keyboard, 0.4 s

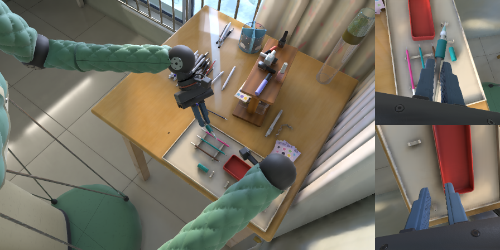R 216 824 250, -1 99 15, 61 -11 78, 22. L 66 777 446, 36 71 -61, -86 0 -52, 11. Base. Camera 1682, 1 87 49, 100 -2 0

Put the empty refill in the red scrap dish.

R> a49 r39 w55 i6 e11 j8 L> x11
